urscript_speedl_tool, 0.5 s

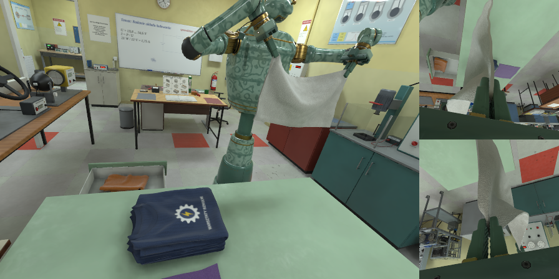R 266 -33 843, 63 77 -3, -8 11 99, 5. L 660 7 951, -43 85 -32, 37 -16 -91, 3. Base. Camera 1459, 5 41 91, 99 -13 0

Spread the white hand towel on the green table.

speedl(in_tool([0.025, 0.014, 0.000, -0.02, -0.07, -0.10]), a=5) # right
rq_move(239) # right
speedl(in_tool([-0.015, -0.004, -0.039, 0.02, 0.13, 0.05]), a=5) # left
rq_move(244) # left
set_base([0.000, 0.000, 0.000])
